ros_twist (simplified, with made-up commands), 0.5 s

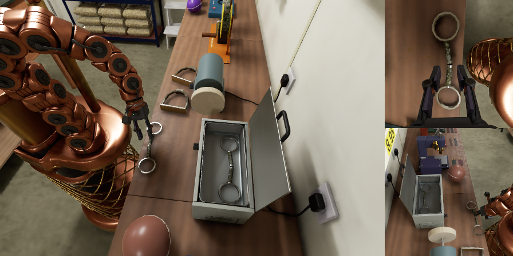R 353 46 64, 27 -31 -91, -94 -31 -17, 32. Camera 690 -316 714, -21 57 -80, 94 35 0

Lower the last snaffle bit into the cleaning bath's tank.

twist: {linear: {x: 0.022, y: -0.025, z: -0.076}, angular: {x: 0.00, y: 0.00, z: 0.00}}
gripper: {position: 0.032}
